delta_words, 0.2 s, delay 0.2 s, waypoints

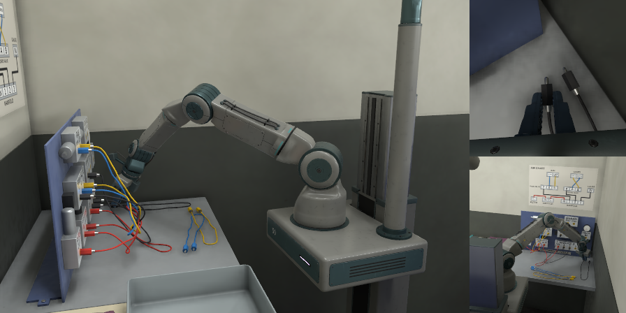R -433 521 1494, -49 87 11, 23 0 97, 13. Base. Camera 555, 0 23 97, 100 1 0

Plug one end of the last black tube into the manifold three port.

R right 1 up 2 tipaway 0 close 12 B500500500
